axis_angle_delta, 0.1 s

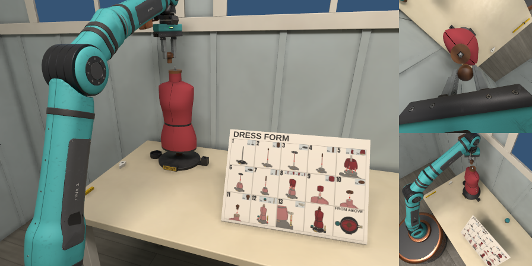R 713 -316 481, 1 1 -100, -55 84 0, 32. Base. Camera -418 -327 582, 92 -9 -37, -10 -99 -2

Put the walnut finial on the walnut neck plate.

position: -1.2 -1.5 0.3; rotation: -0.36 0.82 0.45 0.6; gripper: 2.3
base: 0.0 0.0 0.0
